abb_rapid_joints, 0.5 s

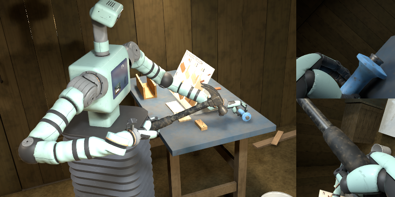R joints -24 69 22 124 -48 58 -135, 320 -277 380, -3 95 32, 72 24 -65, 0, tips 33 56 80, 18 29 62, -2 29 60. L joints 25 40 -29 57 -30 -34 109, 595 477 25, 50 25 -83, -74 -37 -56, 21, tips 13 -23 104, 20 -57 105, 6 -56 105. Torso joints 329. Base. Camera 677 -1322 973, -30 85 -42, 95 30 -8
T_ROB_R: MoveAbsJ [-24.0,69.1,22.2,123.9,-47.6,57.9,-135.4], vmax, fine, tool0;
T_ROB_R: g_MoveTo 0.0;
T_ROB_R: Set_thumb [32.8,55.7,79.6];
T_ROB_R: Set_index [17.9,29.2,62.4];
T_ROB_R: Set_middle [-1.8,28.6,59.8];
T_ROB_L: MoveAbsJ [25.3,39.8,-29.2,57.3,-30.2,-34.2,108.6], vmax, fine, tool0;
T_ROB_L: g_MoveTo 21.1;
T_ROB_L: Set_thumb [13.2,-22.8,104.1];
T_ROB_L: Set_index [19.9,-56.6,105.2];
T_ROB_L: Set_middle [5.6,-56.3,105.0];
Set_torso [329.4];
Set_base [0.0,0.0,0.0];

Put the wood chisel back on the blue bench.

T_ROB_R: MoveAbsJ [-23.7,68.4,22.3,124.1,-47.9,57.8,-136.9], vmax, fine, tool0;
T_ROB_R: Set_thumb [29.8,62.5,75.2];
T_ROB_R: Set_index [17.4,27.5,53.1];
T_ROB_R: Set_middle [-2.7,30.3,51.2];
T_ROB_L: MoveAbsJ [28.6,44.3,-34.2,59.3,-5.4,-36.3,93.3], vmax, fine, tool0;
T_ROB_L: g_MoveTo 6.1;
T_ROB_L: Set_thumb [14.2,-37.6,100.1];
T_ROB_L: Set_index [19.0,-49.1,103.4];
T_ROB_L: Set_middle [4.6,-48.5,102.8];
